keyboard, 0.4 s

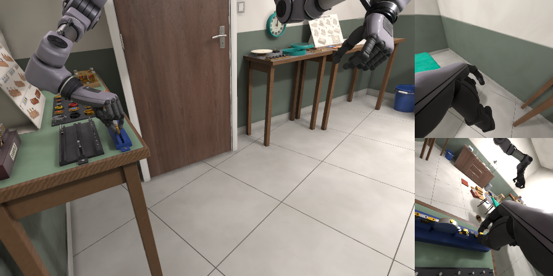R -284 288 646, 22 97 -9, 97 -20 15, 0, tips 15 39 124, 21 56 125, 5 43 72, -11 40 64, -27 37 58. L 303 140 585, -63 77 8, 3 -7 100, 32, tips 15 -14 109, 24 -79 111, 5 -43 74, -11 -40 66, -27 -38 59. Base. Camera 1197, -3 47 88, 100 6 0

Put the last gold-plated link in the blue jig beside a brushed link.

R> f3
